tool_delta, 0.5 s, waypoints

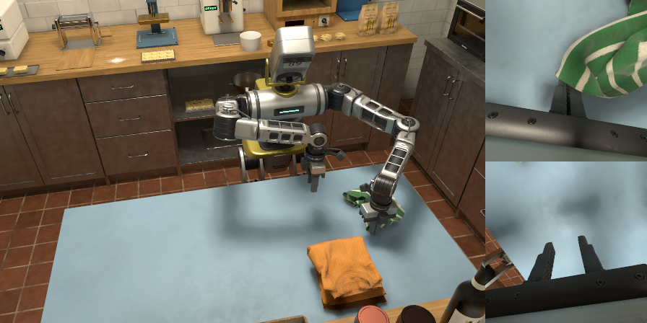R 221 970 1095, 0 100 0, 9 0 -100, 38. L 429 1098 993, 0 100 0, 98 0 19, 2. Base. Camera 1932, -2 62 79, 100 2 0

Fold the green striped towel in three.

R504500500 L483507485500500493499 B499500500
